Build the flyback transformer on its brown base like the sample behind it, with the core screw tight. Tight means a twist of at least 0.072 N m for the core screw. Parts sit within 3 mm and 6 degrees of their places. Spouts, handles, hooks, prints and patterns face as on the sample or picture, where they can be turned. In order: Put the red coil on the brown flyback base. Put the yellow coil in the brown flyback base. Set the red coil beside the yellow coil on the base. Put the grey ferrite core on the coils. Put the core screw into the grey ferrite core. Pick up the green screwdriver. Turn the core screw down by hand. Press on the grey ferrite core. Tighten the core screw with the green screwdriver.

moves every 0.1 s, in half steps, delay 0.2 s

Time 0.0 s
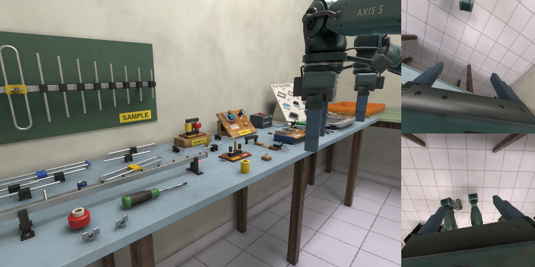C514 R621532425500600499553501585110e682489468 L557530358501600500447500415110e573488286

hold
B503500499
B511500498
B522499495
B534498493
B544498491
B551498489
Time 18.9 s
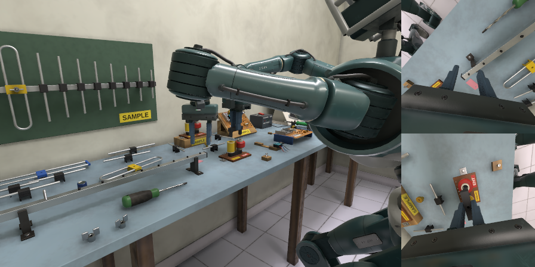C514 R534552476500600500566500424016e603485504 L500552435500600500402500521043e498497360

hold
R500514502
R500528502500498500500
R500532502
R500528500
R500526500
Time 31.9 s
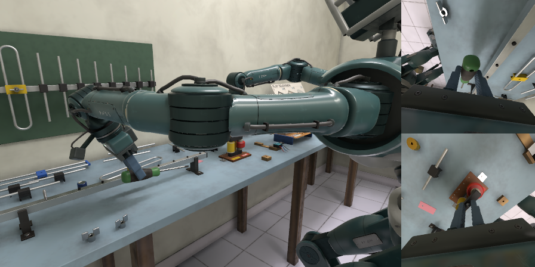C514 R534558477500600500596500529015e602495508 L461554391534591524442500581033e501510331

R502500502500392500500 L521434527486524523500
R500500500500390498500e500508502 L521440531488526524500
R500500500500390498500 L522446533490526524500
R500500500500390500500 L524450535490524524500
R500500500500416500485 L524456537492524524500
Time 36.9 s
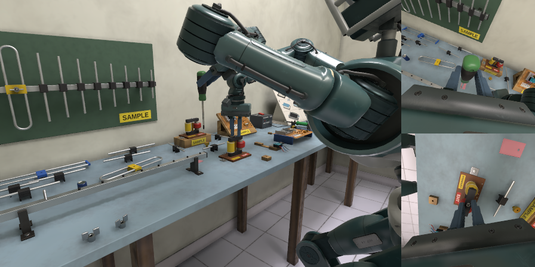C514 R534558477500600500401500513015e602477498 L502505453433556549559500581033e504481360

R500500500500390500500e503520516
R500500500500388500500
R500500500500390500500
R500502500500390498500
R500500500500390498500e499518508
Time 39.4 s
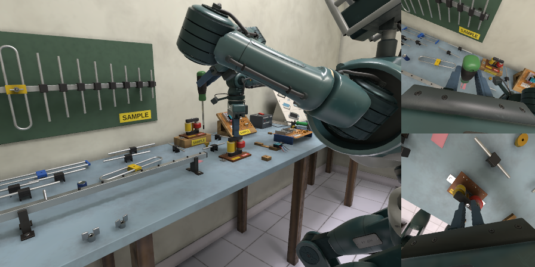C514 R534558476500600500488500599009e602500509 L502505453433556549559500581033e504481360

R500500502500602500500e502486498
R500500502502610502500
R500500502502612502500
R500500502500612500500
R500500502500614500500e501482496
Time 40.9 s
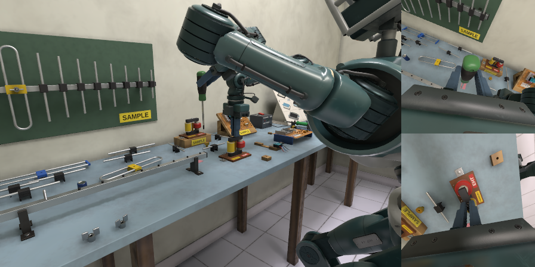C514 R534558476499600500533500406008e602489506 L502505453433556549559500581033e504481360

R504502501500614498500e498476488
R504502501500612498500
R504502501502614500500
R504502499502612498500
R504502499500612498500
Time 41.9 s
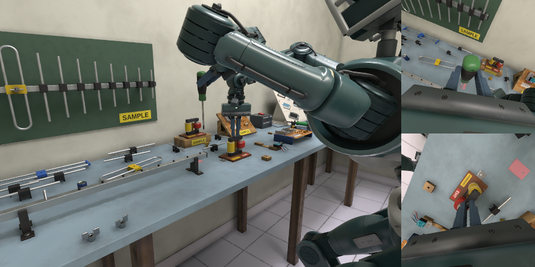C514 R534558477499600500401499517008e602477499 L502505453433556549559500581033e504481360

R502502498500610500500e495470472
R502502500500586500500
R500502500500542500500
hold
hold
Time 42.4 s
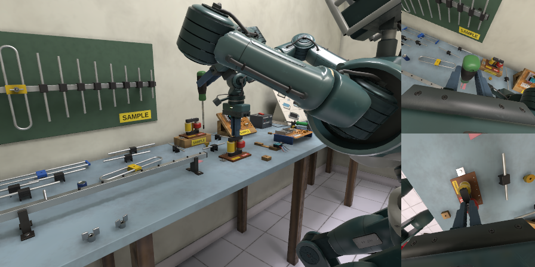C514 R534558477500600500445500583008e601472493 L502504453433556549559500581033e504481360

hold
R500502500500500500510
R500502500500500500507
hold
hold
R500500500500474500500
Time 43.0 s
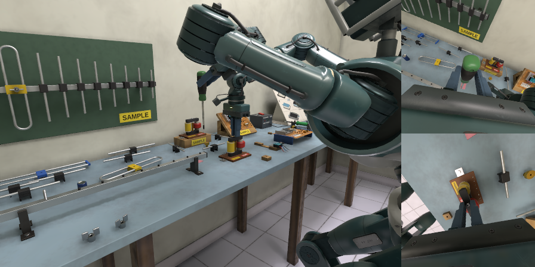C514 R534559477500600500445500584015e601472493 L502505453433556549559500581033e504481360

R500498500500430500500
R500498500500398500500
R500500500500390500500
R500500500500390498500
R500500500500388498500
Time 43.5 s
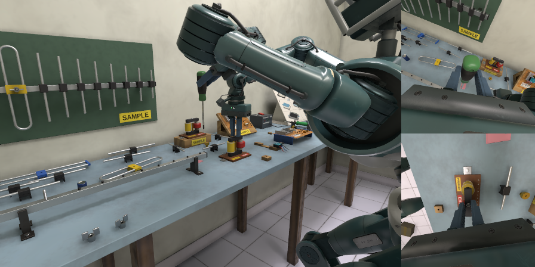C514 R534558477500600500410500543015e602476498 L502505453433556549559500581033e504481360

R500500500500390500500
R500500502500390500500
R500500500500390500500e502518512
R498500500500388500500
R500500500500388500500
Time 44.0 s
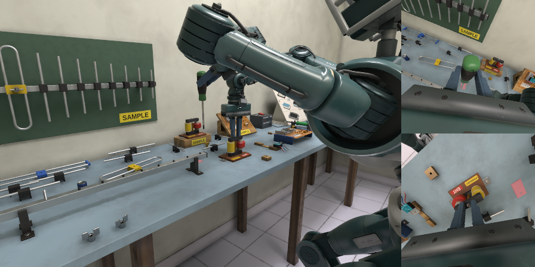C514 R534558477500600500417500444015e602483502 L502505453433556549559500581033e504481360

R500500500500390500500
R500500500500388498500
R500500500500388498500e501516508
R500500500500388500500
R500500500500388500500
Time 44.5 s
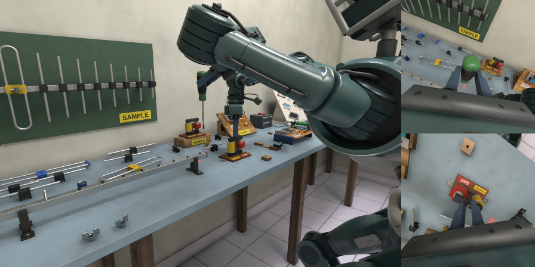C514 R534558477500600500507500400015e602488505 L502505453433556549559500581033e504481360

R500500500500390498500
R500500500500390498500
R500500500500390500500e503510506
R500500500498388500500
R500500500500388498500
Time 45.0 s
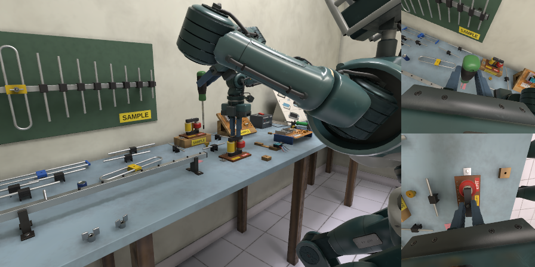C514 R534558477500600500590500456015e602493507 L502505453433556549559500581033e504481360

R500500500500390498500
R500500500500390500500
R500500500500388500500e503508504
R500502500500390500500
R500500500500390500500
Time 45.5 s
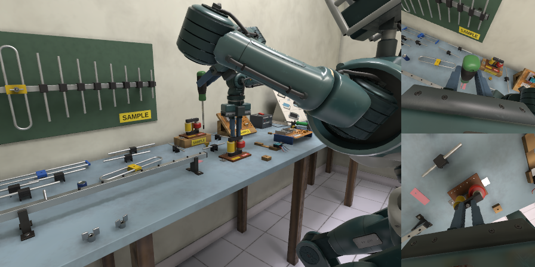C514 R534558477500600500583500555015e602497508 L502505453433556549559500581033e504481360

R500500500500388498500
R500500500500390498500
R500500500500414500485e498504500
R500500500500462500500
R500500500500518500500
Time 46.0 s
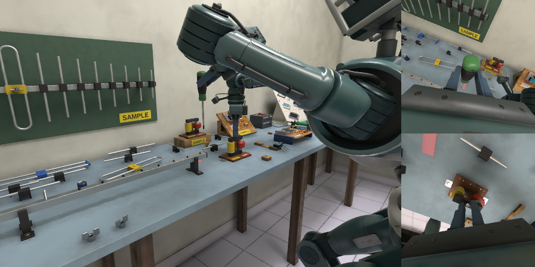C514 R534558477500600500497500600014e602500509 L502505453433556549559500581033e504481360

R500500502500570500500
R500500502500600500500
R500500502502610500500
R500500502502614500500e501482496
R500500502500612502500
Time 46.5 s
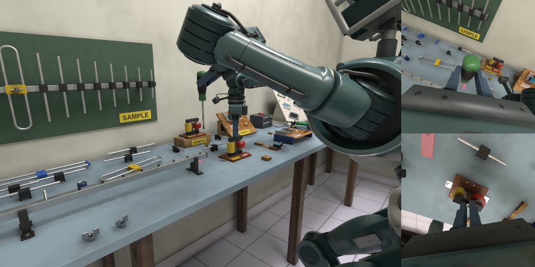C514 R534558476500600499540501592008e602499509 L502505453433556549559500581033e504481360

R500500502500612502500
R500500502500612500500
R501500504502614500500e499482494
R503500504502612500500
R503500504500612500500
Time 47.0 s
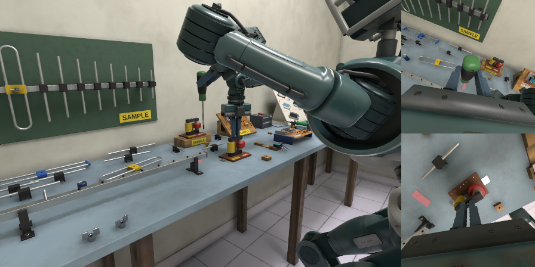C514 R534559476500600500599500511008e602495508 L502505453433556549559500581033e504481360

R503500504500612500500
R503500504502612500500e501478492
R503500504502612498500
R502500502500612500500
R502500502500612500500
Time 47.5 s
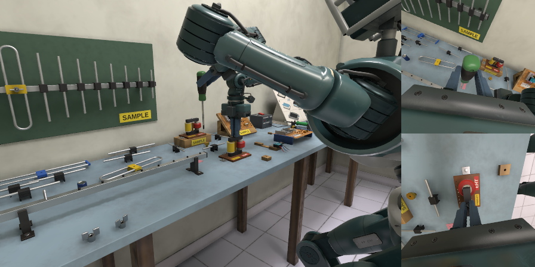C514 R534559476500600500560500420008e602490506 L502505453433556549559500581033e504481360

R504500501500612500500e500478490
R504500501502612498500
R504500501502612498500
R504500501500612498500
R504500499500612500500
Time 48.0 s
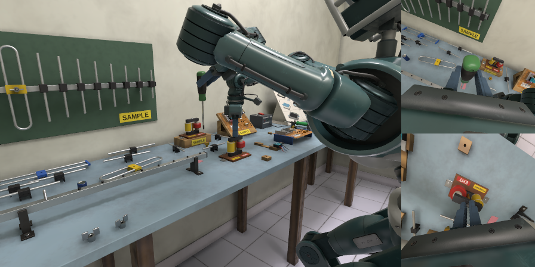C514 R534559477500600500461500408008e602485504 L502505453433556549559500581033e504481360

R504500499500612500500e497472484
R502500500500610498500
R502502500500612498500
R502502500500612500500
R502502500500610500500
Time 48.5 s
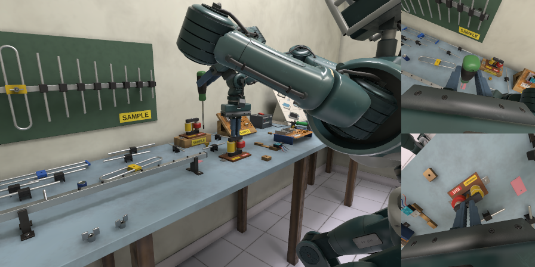C514 R534559477500600500401500486008e602479500 L502504453433556549559500581033e504481360

R502502500500610500500
R502502500500610500500
R502502500500586500500e494476475
R502502500500542498500
hold
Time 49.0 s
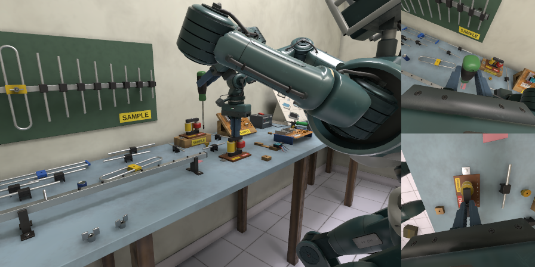C514 R534559477499600500436500577008e601473495 L502505453433556549559500581033e504481360

hold
R500502500500498500510
R500502500500498500507
R500500500
hold
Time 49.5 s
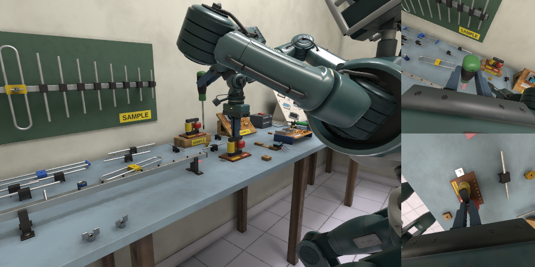C514 R534559477500600500445500584016e601472494 L502505453433556549559500581033e504481360

R500500500500492500500
R500500500500454500500
R500498500500412500500
R500498500500392500500
R498500500500390500500
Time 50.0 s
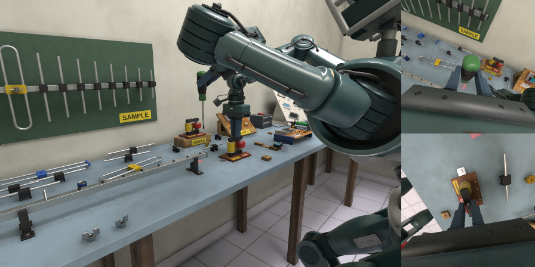C514 R534559477500600500427500568015e601475496 L502505453433556549559500581033e504481360

R498500500500388500500
R500500500500390500500
R500500502500390500500
R500500500500388500500
R500500500500390500500e502516510
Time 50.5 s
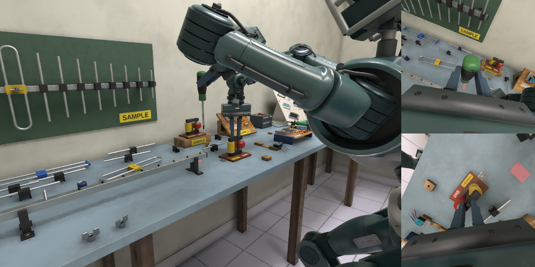C514 R534559477500600500404500472015e602482502 L502504453433556549559500581033e504481360

R502500500500388500500
R500500500500390500500
R500500500500388500500
R500500500500388500500
R500500500500388500500
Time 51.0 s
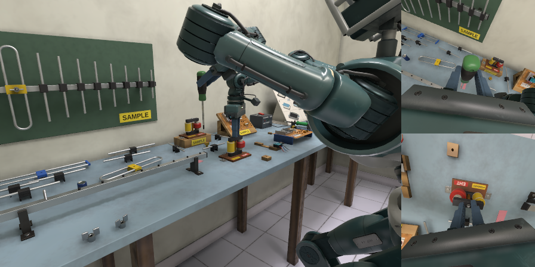C514 R534559477500600500476500403015e602488505 L502505453433556549559500581033e504481360

R500502500500390500500e499512504
R500500500500388500500
R500500500500388500500
R500500500500390498500
R500500500500390498500
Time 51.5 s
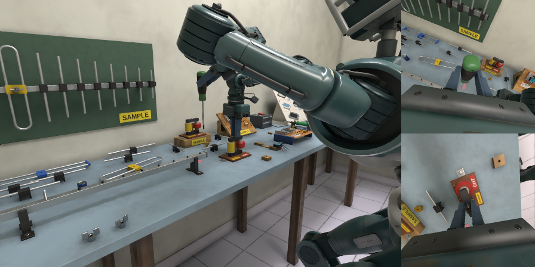C514 R534559477500600500572500431015e602492507 L502505453433556549559500581033e504481360

R500500500500388500500
R500500500500390500500e503506504
R500500500500388500500
R500500500500388500500 L500500500
R500500500500390500500
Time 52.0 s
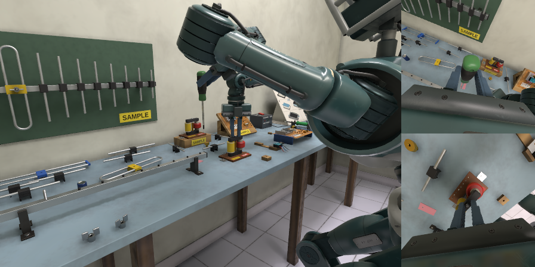C514 R534559477500600500596500527015e602496508 L502504453433556549559500581033e504481360

R500500500500388500500
R500500500500396498485
R500502500500436498500
R500500500500488500500
R500500502502546500500e502488498
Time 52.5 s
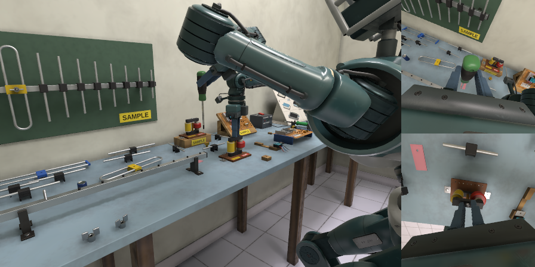C514 R534559476500600499531501595009e602500509 L502505453433556549559500581033e504481360

R500500502502590500500
R500500502500610500500
R500500502500612502500
R500502502502612502500e501482496
R500502502502614500500
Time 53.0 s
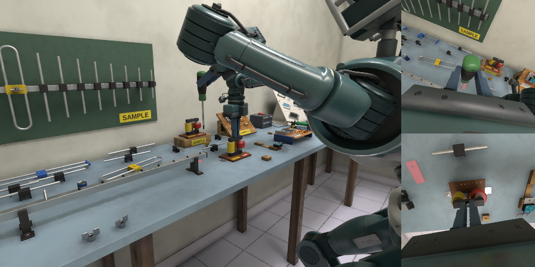C514 R534559476500600499580500560008e602497508 L502505453433556549559500581033e504481360

R503502504500614500500
R503502504500612500500
R503502504500612500500e501480494
R503502504500614500500
R502502502502612500500
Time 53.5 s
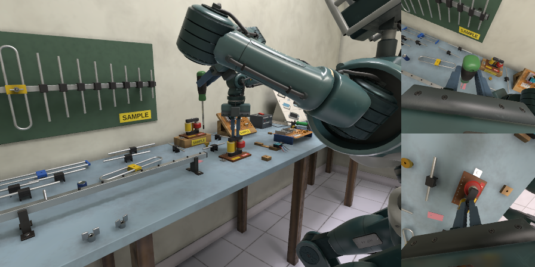C514 R534559476500600500592500461008e602493507 L502505453433556549559500581033e504481360

R502502502502612498500
R502502502500614498500
R502502502500612500500
R504502501502614500500e500476490
R504502501502614500500
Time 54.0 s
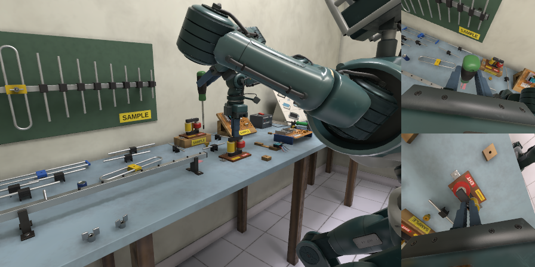C514 R534559476500600499513499401008e602489506 L502505453433556549559500581033e504481360

R504502501500612500500
R504502501500612498500
R504502499500614498500e497476484
R502502500500614498500
R502502500500614500500
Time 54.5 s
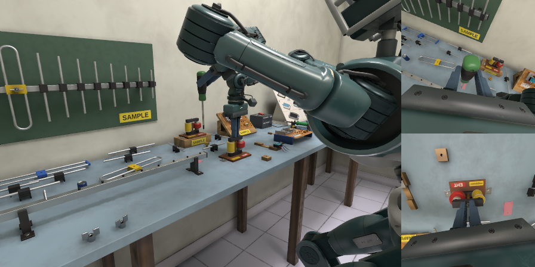C514 R534559477500600500421499438008e602483503 L502505453433556549559500581033e504481360

R502502500500612500500
R502502500500612500500
R502502500500612498500
R502502500500610498500e494470475
R502502500500604500500
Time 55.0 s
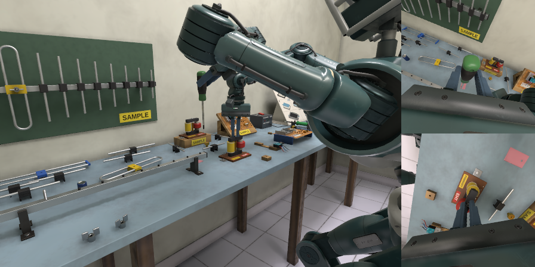C514 R534559477499600500407499537008e602477498 L502505453433556549559500581033e504481360

R502502500500566500500
R500502500500524500500
hold
hold
R500502500500498500510
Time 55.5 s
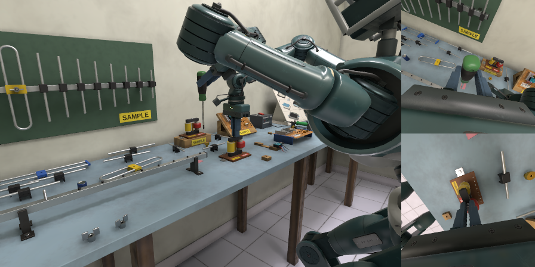C514 R534559477500600500445500584007e601473495 L502505453433556549559500581033e504481360

R500502500500498500507
hold
R500500500500500500500
R500498500 L502500502
R498486502 L516498512
R495472509 L534498523
